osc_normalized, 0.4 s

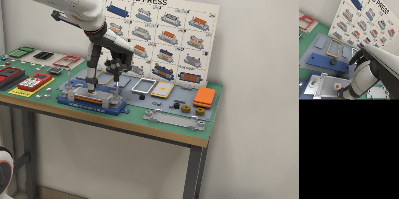R 596 -31 66, -1 1 -100, 96 -27 -1, 68, tips 22 2 177, 21 121 178, 9 62 105, -14 57 93, -30 56 85. Base. Camera -388 -464 523, 87 25 -43, 32 -94 9

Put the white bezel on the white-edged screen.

[0.200, -0.105, 0.004, 0.005, -0.007, -0.431, 0.39, 0.000, 0.095, 0.001, 0.000, -0.097, 0.001, 0.000, 0.000, 0.000, 0.000, 0.000, 0.000, 0.000, 0.000, 0.000, 0.000, 0.000, 0.000]
